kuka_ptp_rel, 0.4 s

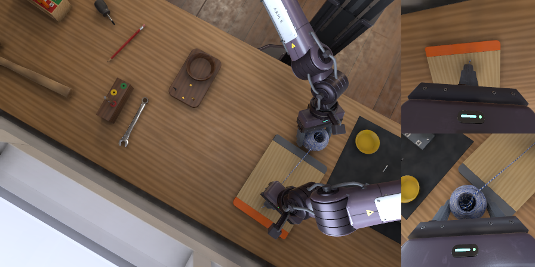R joints 13 15 -72 90 -7 -49 32, 340 137 30, 33 43 -84, 78 -62 -1, 78. L joints 64 22 -97 59 -52 -18 115, 583 137 37, 22 -2 -97, -14 -99 -1, 0. Torso joints 929. Base. Camera 624 -96 838, -11 -6 -99, -60 80 1

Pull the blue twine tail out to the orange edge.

R: PTP_REL {A1 0.01, A2 -0.02, A3 -0.04, A4 0.00, A5 0.05, A6 -0.03, A7 -0.02}
R: GRIP(69.7)
L: PTP_REL {A1 0.35, A2 -3.16, A3 -1.47, A4 -9.44, A5 8.43, A6 1.35, A7 -1.25}
